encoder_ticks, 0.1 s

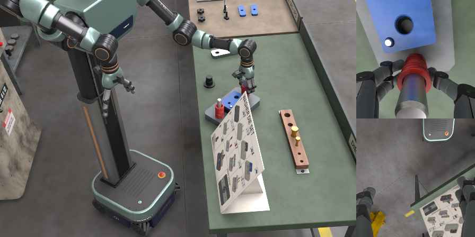R joints -7 146 124 -41 56 111, 397 -332 1360, 0 0 -100, 0 100 0, 126, tips 0 -75 146, 12 74 147, -12 74 147. L joints 35 11 57 11 -92 -33, 598 330 999, 2 -3 -100, -89 45 -3, 33, tips 0 26 145, 12 -24 146, -12 -24 146. Torso joints 940. Base. Camera 1255 -1118 2358, -43 57 -70, 84 54 -7
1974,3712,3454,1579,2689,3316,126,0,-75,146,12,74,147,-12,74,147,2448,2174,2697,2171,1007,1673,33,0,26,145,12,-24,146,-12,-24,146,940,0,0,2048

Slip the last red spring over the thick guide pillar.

1972,3714,3453,1581,2688,3315,126,0,-75,146,12,74,147,-12,74,147,2448,2174,2695,2171,1006,1673,18,0,15,142,12,-15,144,-12,-16,144,940,0,0,2048
